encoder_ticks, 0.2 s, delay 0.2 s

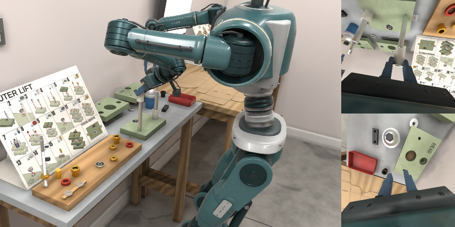R joints 83 61 -97 80 -91 77 -95, 500 -410 138, 0 0 -100, 91 42 0, 30. L joints 94 9 -118 122 -149 76 -69, 406 -41 171, 68 -24 -70, 34 94 1, 25. Torso joints 446. Base. Camera -30 1163 687, 23 -88 -43, -96 -28 7
2992,2737,949,2957,1007,2925,964,30,3115,2155,704,3436,347,2914,1266,25,446,0,0,2048

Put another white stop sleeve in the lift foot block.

2992,2736,949,2956,1007,2925,964,30,3067,2143,666,3401,290,2902,1286,0,446,0,0,2048
